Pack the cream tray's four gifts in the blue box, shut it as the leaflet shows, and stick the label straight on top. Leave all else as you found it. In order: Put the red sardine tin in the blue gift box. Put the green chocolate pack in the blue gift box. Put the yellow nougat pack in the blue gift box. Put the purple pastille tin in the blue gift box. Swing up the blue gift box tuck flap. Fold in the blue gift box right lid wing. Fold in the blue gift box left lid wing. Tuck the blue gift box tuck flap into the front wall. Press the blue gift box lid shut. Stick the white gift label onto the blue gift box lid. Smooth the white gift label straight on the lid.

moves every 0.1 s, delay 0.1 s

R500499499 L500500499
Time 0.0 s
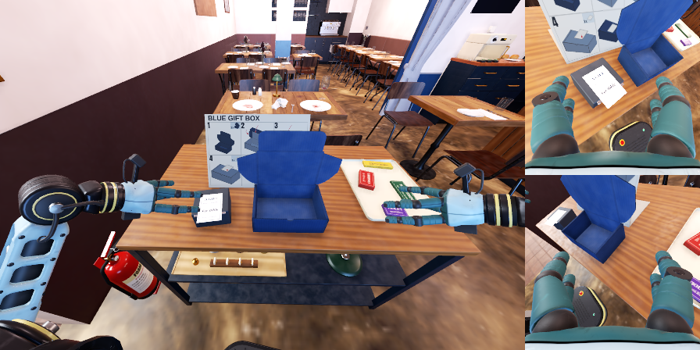C541 R586586321438555556576524561112t519434631i519566631m481566631r481434631e608602231 L446587329555560558581478446112t519566631i519434631m481434631r481566631e394604243

R500497499 L500497499
R500491499e500491500 L500490499e500491500
R500482499e500482500 L499481499e500482500
R500472499e500474501 L499472499e499474501
R499467499e502471502 L499468499e498471504
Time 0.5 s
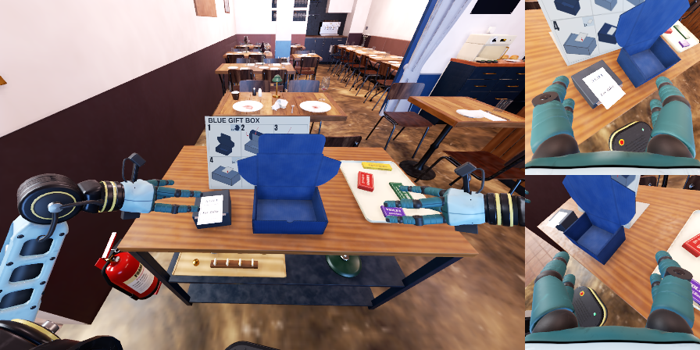C541 R586586321438555556576524561112t519434631i519566631m481566631r481434631e609603231 L446587329555560558581478446112t519566631i519434631m481434631r481566631e394605243

R499468499e502471502 L500468499e498471504
R500471499e501472501 L500471499e499472502
R500474499e500474500 L500474499e500474499
R500477499e499476499 L500477499e502476497
R500484499e497481498 L500484499e503480495
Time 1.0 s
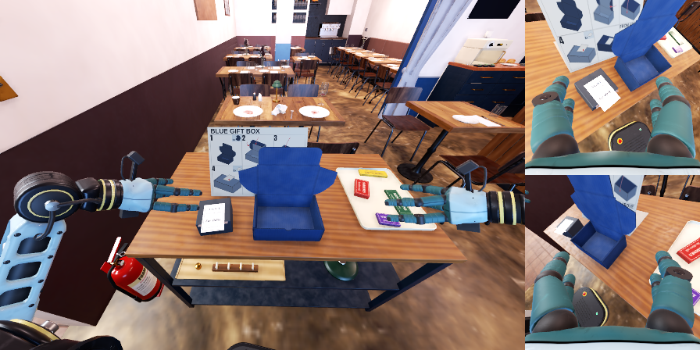C541 R586585321438555556576524561112t519434631i519566631m481566631r481434631e609602231 L446586329555560558581478446112t519566631i519434631m481434631r481566631e394604244

Re498489498
hold
hold
hold
hold
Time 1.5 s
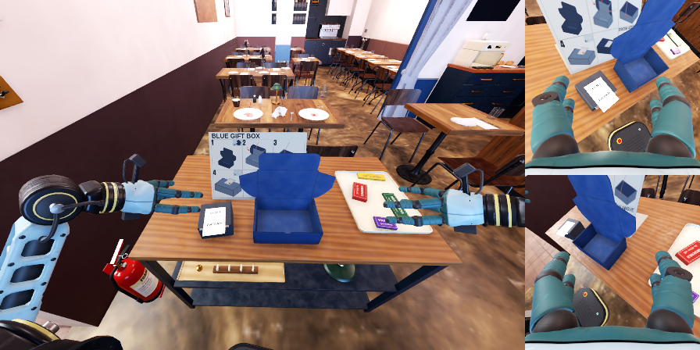C541 R586586321438555556576524561112t519434631i519566631m481566631r481434631e608602231 L446587329555560558581478446112t519566631i519434631m481434631r481566631e394604243

hold
B501494505
B503484513
B505473522
B507462530
B508453537
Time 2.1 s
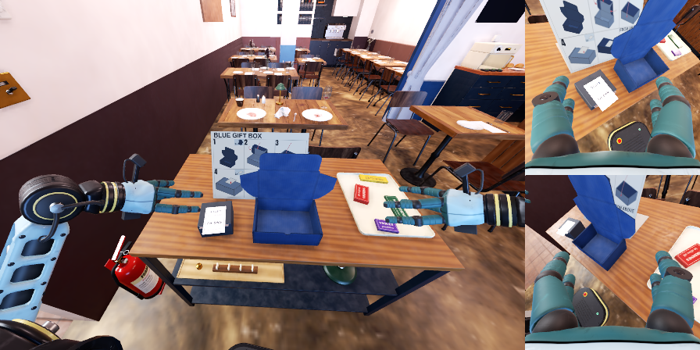C541 R587586321438555556576523561112t519434631i519566631m481566631r481434631e610602231 L446588329556560558581477446112t519566631i519434631m481434631r481566631e396604243

B510445543
B512440548
B513436552
B513434553
B513435552
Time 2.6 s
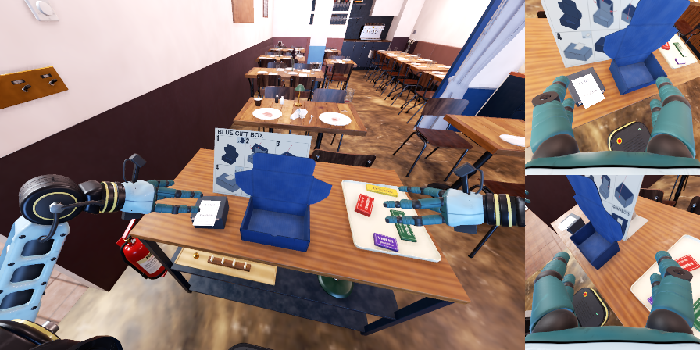C541 R586586322438555556576524561112t519434631i519566631m481566631r481434631e609602231 L446587329555560558581478446112t519566631i519434631m481434631r481566631e395604243

B513438550
B512442546
B510449541
B508457534
B506467526
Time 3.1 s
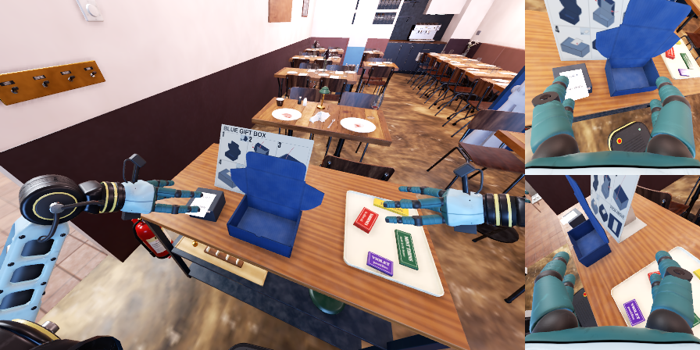C541 R586587321437555556575524561112t519434631i519566631m481566631r481434631e609602232 L445587329555560558581478446112t519566631i519434631m481434631r481566631e395604242

B503478517
B501490508
hold
hold
hold
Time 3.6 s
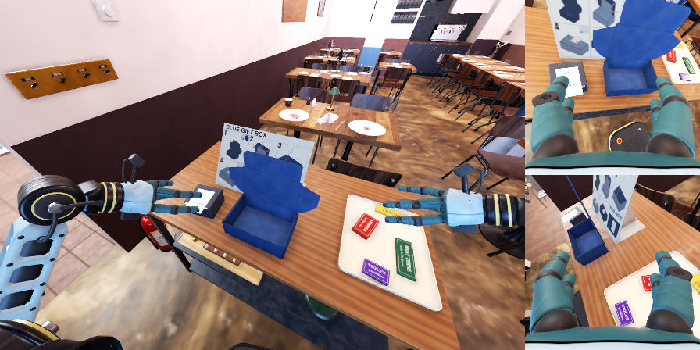C541 R586586321438555556575524561112t519434631i519566631m481566631r481434631e608602231 L445587329555560558581478446112t519566631i519434631m481434631r481566631e394604243

R501500499
hold
hold
hold
hold
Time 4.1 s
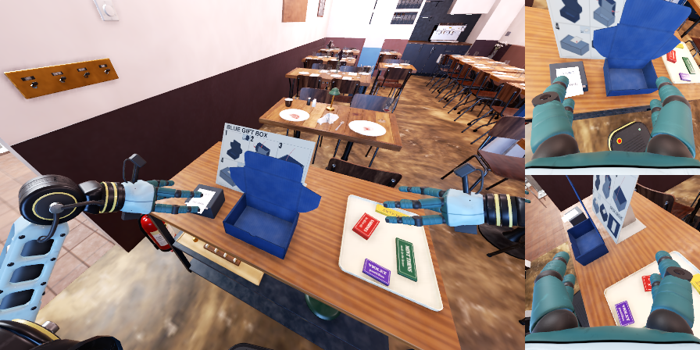C541 R586586321438555556576524561112t519434631i519566631m481566631r481434631e608602231 L446587329555560558581478446112t519566631i519434631m481434631r481566631e394604243

Rt500499499i500501499m500501499r500499499
Rt500492497i500508497m500508497r500492497
Rt500483491i500518491m500518491r500482491
Rt500476485i500524485m500524485r500476485
Rt500480485i500521484m500521484r500479484
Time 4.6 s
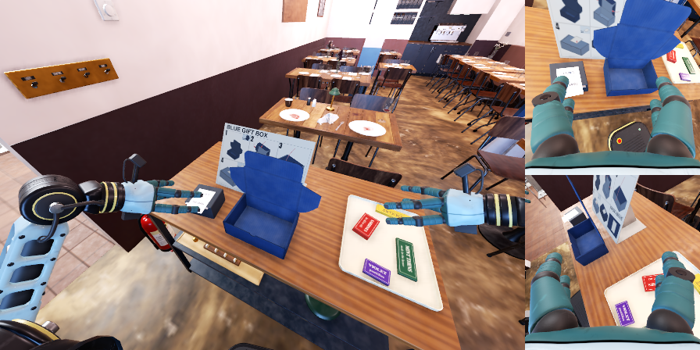C541 R586586321438555556576524561112t519422625i519577626m481577626r481423626e608602231 L446587329555560558581478446112t519566631i519434631m481434631r481566631e394604243

Rt500488490i500514489m500514489r500486489
hold
hold
hold
R507500504499505499500t500511507i500489507m500489507r500511507
R516502511498512497500t500513509i500486509m500486509r500514509
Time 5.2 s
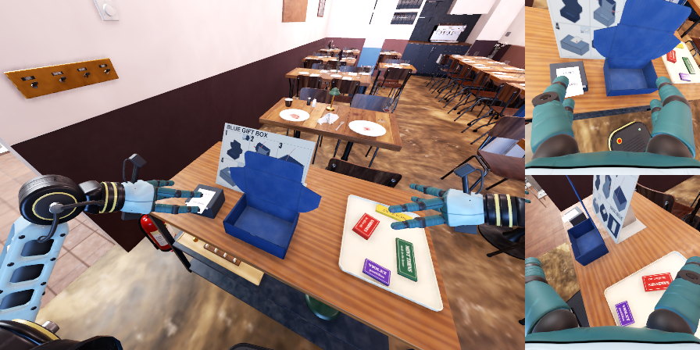C541 R586586321438555556576524561112t519407614i519595613m481595613r481405613e608602231 L446587329555560558581478446112t519566631i519434631m481434631r481566631e394604243

R530506522496522495500t500512508
R541510530495531493500t500505503i500496502m500496502r500504502
R548518535494535492500t500502501i500496502m500496502r500504502
R549526536494537491500t500502501i500495503m500495503r500505503
R547534535494535492500t500505502i500490505m500490505r500510505
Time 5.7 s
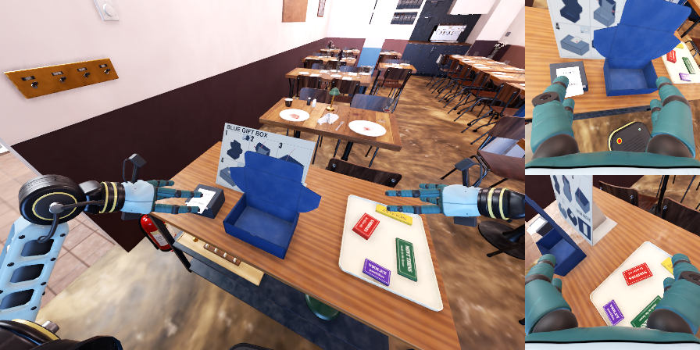C541 R599590331462562568592521533112t519420623i519582621m481582621r481418621e611599232 L446587329555560558581478446112t519566631i519434631m481434631r481566631e394604243

R544540533495534492500t500501500i500499501m500499501r500501501
R540546530496531492500t500499499
R537551528496529492500
R534554526496527493500m500502499r500498499
R532557524496525493500
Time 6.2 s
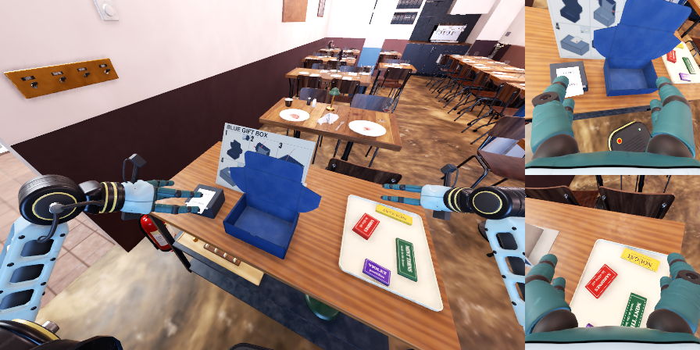C541 R621610347506571570598511481112t519422623i519578624m481578624r481422624e608601239 L446587329555560558581478446112t519566631i519434631m481434631r481566631e394604243

R530558523496524494500
R528557521497522494500
R522547518498518495500
R515534512498513496500
R508519506499508497500
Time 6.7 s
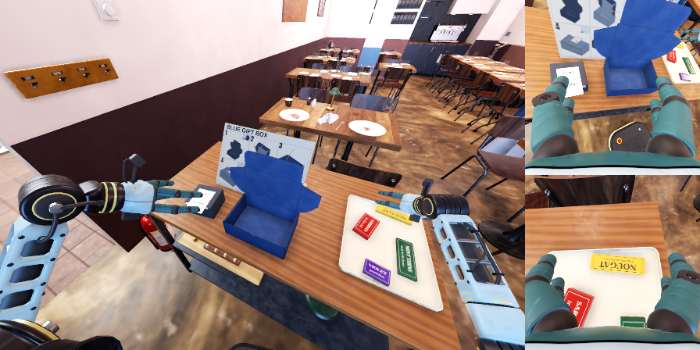C541 R633632356530573561588503453112t519421623i519579624m481579623r481421623e601603248 L446587329555560558581478446112t519566631i519434631m481434631r481566631e394604242

R503508502
hold
hold
hold
R502504502
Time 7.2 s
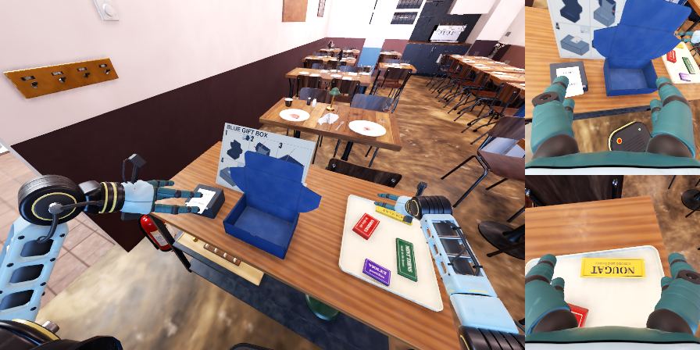C541 R635637358536573558585500447112t519421623i519579624m481579623r481421623e598604251 L446587329555560558581478446112t519566631i519434631m481434631r481566631e394604242

R504509505
R506517509500501500500
R507522511500502500500
R507525510
R505523508
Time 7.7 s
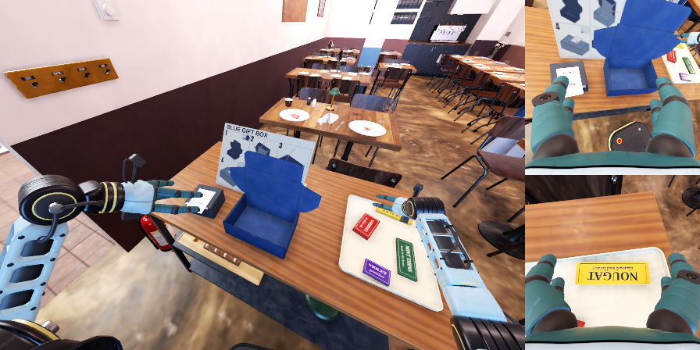C541 R638643361537573557584500446112t519421623i519579624m481579623r481421623e597603255 L446587329555560558581478446112t519566631i519434631m481434631r481566631e394604242

R504517504
R502511502
R501505500
hold
hold
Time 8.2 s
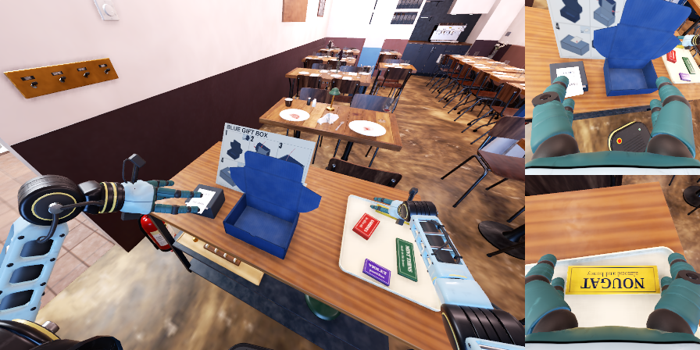C541 R639649363537573557584500446112t519421623i519579624m481579623r481421623e595601259 L446587329555560558581478446112t519566631i519434631m481434631r481566631e394604242

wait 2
R500498499t500510507i500494504m500494504r500506504
R500497499
R500497499t500504503i500494504m500493504r500506504
Rt500503502i500494504m500499500r500501501
Rt500503501i500496502m500494503r500506503
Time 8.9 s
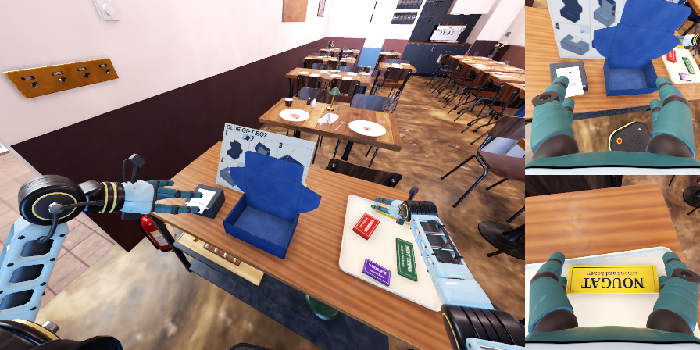C541 R639649363537573557584500446112t519429628i519573627m481576626r481424626e595601259 L446587329555560558581478446112t519566631i519434631m481434631r481566631e394604243

Rt500507503i500492503m500490505r500511505
Ri500493502
Rm500490504
Rt500497499i500502500m500493504r500507504
R500500499i500504499m500492504r500509504
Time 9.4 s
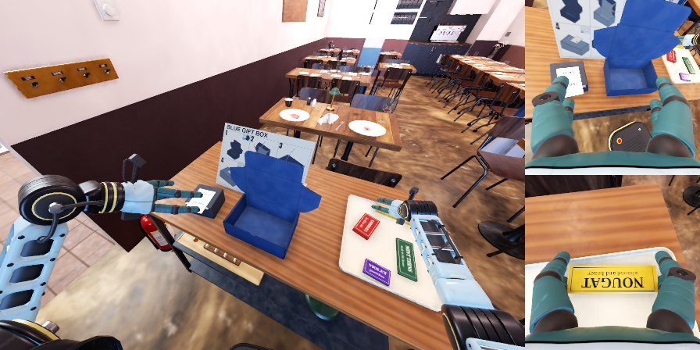C541 R639649363537573557584500445112t519435631i519565631m481574626r481425626e595601259 L446587329555560558581478446112t519566631i519434631m481434631r481566631e395604243

Rm500491505r500510505
Rm500489505r500511505
R500500499m500488506r500512506
Rm500486506r500514506
R500500499m500485507r500515507
R500499499m500484507r500516507
R500493499m500483507r500517507
R499484499m500481507r500518507
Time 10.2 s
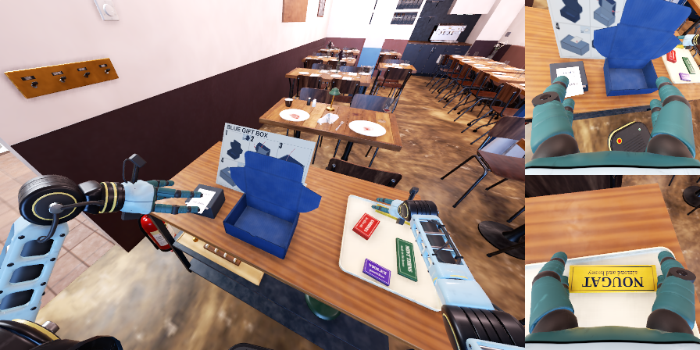C541 R639648363537573557584500445112t519432630i519568630m481574627r481426627e595602259 L446587329555560558581478446112t519566631i519434631m481434631r481566631e395604243

R495469496m500481507r500519507e508499492
R486459492m500482506r500517506
R471461484500498501500m500494502r500506502
R456468478499497501500m500507497r500493497
R445479472498496501500m500511496r500489496
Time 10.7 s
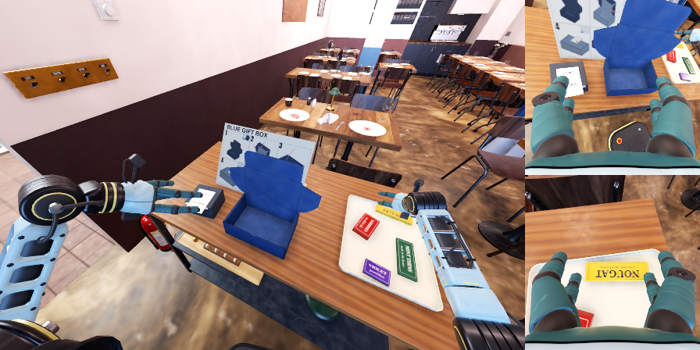C541 R633635359536573557584500446112t519432630i519569630m481557634r481443634e597603254 L446587328555560558581478446112t519566631i519434631m481434631r481566631e394604242

R439485470498496501500m500510496r500490496e496516474
R438489469498496501500e495515476
R437490468497496502500e493513479
R437491468497496502500e490513483
R437490468497496502500e488512486
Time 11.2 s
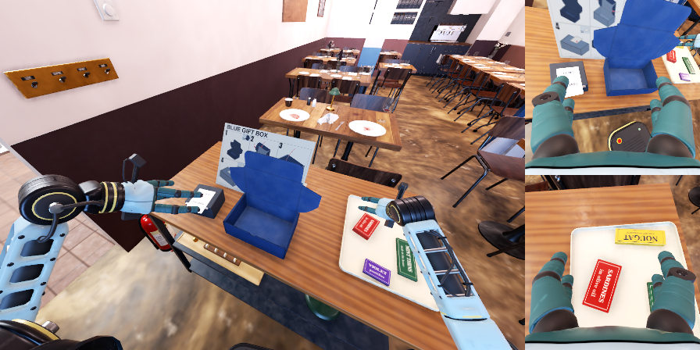C541 R607629347532575557587500451112t519432630i519569630m481568630r481432630e596610243 L446587329555560558581478446112t519566631i519434631m481434631r481566631e394604243

R437490468498496501500e487511489
R437490468497496501500e485511492
R437491468497496502500e484510495
R437490469497496502500e482510499
R435491471498496502500e479509503
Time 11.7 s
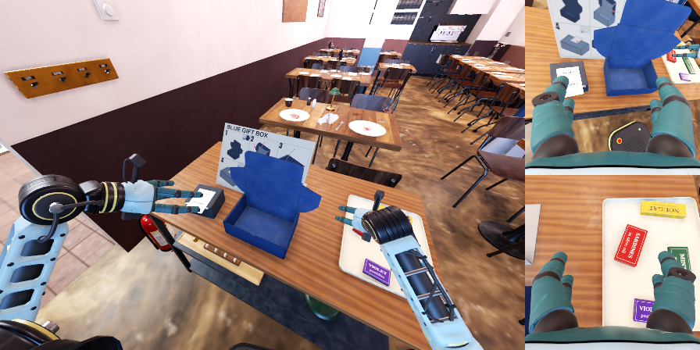C541 R580625333528577557590500456112t519432630i519569630m481568630r481432630e590614238 L446587329555560558581478446112t519566631i519434631m481434631r481566631e395604243

R434491476498495501500
R432493484497495501500
R431495493497496501500
R431498505497496502500e460501531
R432500515498496502500e459497534
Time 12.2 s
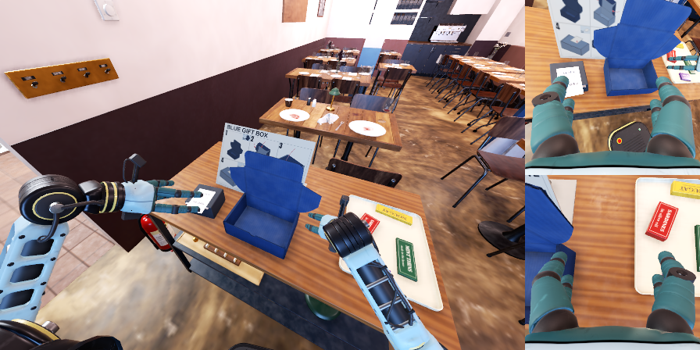C541 R551622326524580556592499462112t519432630i519569630m481568630r481432630e579618242 L446587329555560558581478446112t519566631i519434631m481434631r481566631e395604243

R435502523498496501500e459493535
R436503528499496501500e457489534
R437503530499496501500e456486532
R437503531499495502500e456482530
R438503531499495502500e458478529
